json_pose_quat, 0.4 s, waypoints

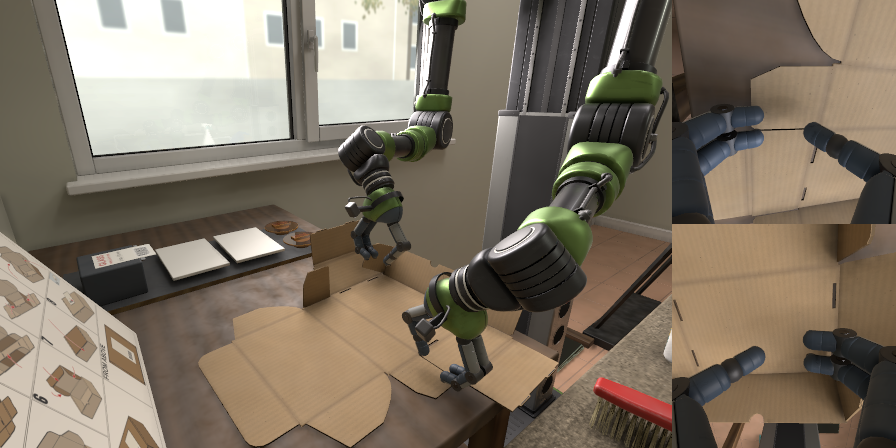R 472 -17 86, 12 7 -99, 5 -100 -7, 32, tips 0 -25 129, 12 24 130, -12 24 130. L 552 205 21, 3 -19 -98, 6 -98 19, 33, tips 0 25 130, 12 -25 131, -12 -25 131. Base. Camera 926 486 410, -54 -77 -34, -82 58 -2
{"right": {"position": [0.472, -0.017, 0.086], "rotation": [0.036, -0.997, -0.025, -0.063], "gripper": 0.032, "thumb": [0.000, -0.025, 0.129], "index": [0.012, 0.024, 0.130], "middle": [-0.012, 0.024, 0.130]}, "left": {"position": [0.552, 0.205, 0.021], "rotation": [0.094, 0.995, 0.029, 0.010], "gripper": 0.033, "thumb": [0.000, 0.025, 0.130], "index": [0.012, -0.025, 0.131], "middle": [-0.012, -0.025, 0.131]}, "base": [0.000, 0.000, 0.000]}

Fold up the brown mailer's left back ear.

{"right": {"position": [0.461, -0.005, 0.009], "rotation": [0.004, -0.997, -0.027, -0.065], "thumb": [0.000, -0.025, 0.130], "index": [0.012, 0.024, 0.129]}, "left": {"position": [0.557, 0.225, 0.012], "rotation": [0.096, 0.995, 0.028, 0.002], "thumb": [0.000, 0.026, 0.131]}, "base": [0.000, 0.000, 0.001]}
